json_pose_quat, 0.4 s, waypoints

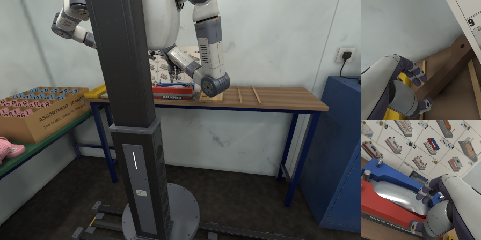R 398 -19 950, 10 6 -99, 99 -9 9, 40, tips 14 19 124, 23 73 125, 5 75 126, -10 40 61, -22 40 55. L 540 362 910, 6 16 -98, -92 -38 -12, 30, tips 15 -23 124, 24 -69 125, 6 -69 125, -10 -40 66, -22 -39 59. Base. Camera -680 -310 1234, 87 21 -45, 21 -98 -5
{"right": {"position": [0.398, -0.019, 0.950], "rotation": [0.010, 0.735, 0.676, 0.059], "gripper": 0.040, "thumb": [0.014, 0.019, 0.124], "index": [0.023, 0.073, 0.125], "middle": [0.005, 0.075, 0.126], "ring": [-0.010, 0.040, 0.061], "little": [-0.022, 0.040, 0.055]}, "left": {"position": [0.540, 0.362, 0.910], "rotation": [0.086, -0.830, 0.551, 0.020], "gripper": 0.030, "thumb": [0.015, -0.023, 0.124], "index": [0.024, -0.069, 0.125], "middle": [0.006, -0.069, 0.125], "ring": [-0.010, -0.040, 0.066], "little": [-0.022, -0.039, 0.059]}, "base": [0.000, 0.000, 0.000]}

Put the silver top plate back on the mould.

{"right": {"position": [0.386, -0.126, 0.958], "rotation": [0.005, 0.794, 0.608, 0.027], "gripper": 0.041, "thumb": [0.014, 0.018, 0.124], "index": [0.023, 0.074, 0.125], "ring": [-0.010, 0.040, 0.064], "little": [-0.022, 0.040, 0.058]}, "left": {"position": [0.457, 0.352, 0.910], "rotation": [0.050, -0.766, 0.641, -0.002], "gripper": 0.016, "thumb": [0.016, -0.031, 0.123], "index": [0.023, -0.065, 0.125], "middle": [0.006, -0.065, 0.124], "ring": [-0.010, -0.041, 0.065], "little": [-0.021, -0.039, 0.060]}}
